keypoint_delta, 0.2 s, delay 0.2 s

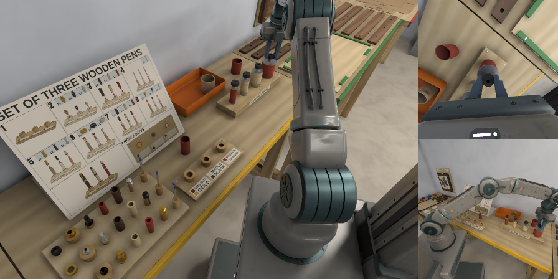R 269 514 939, 0 100 -1, 100 0 4, 25. Base. Camera 1495, 4 73 68, 100 -5 0

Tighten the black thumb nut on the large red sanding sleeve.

R499499501535500521468501484 B500500500
